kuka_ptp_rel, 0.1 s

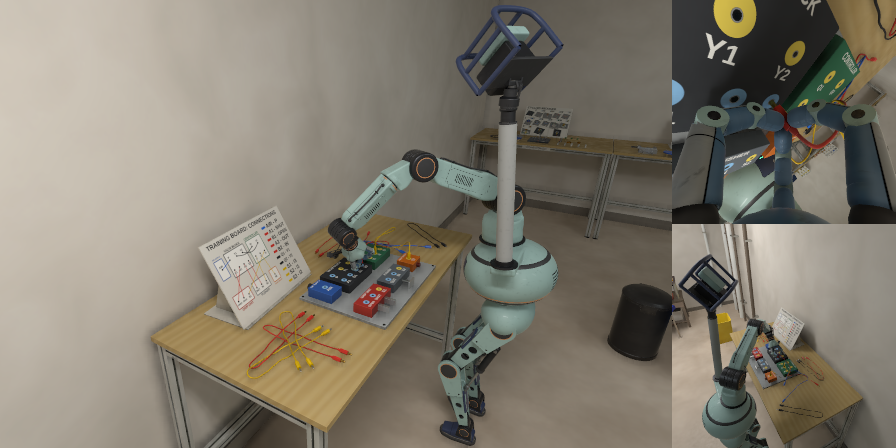R joints -48 57 71 -34 83 149, 410 297 893, 5 -68 -74, 8 -73 68, 7, tips 0 -9 130, 12 6 131, -12 6 132. Torso joints 290. Base. Camera -272 1586 1661, 48 -78 -39, -85 -53 0

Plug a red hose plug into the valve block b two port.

PTP_REL {A1 0.40, A2 -0.95, A3 1.26, A4 0.74, A5 -1.98, A6 -0.36}
GRIP(0.0)
SET_thumb({thumb_x 0.0, thumb_y -0.5, thumb_z 1.0})
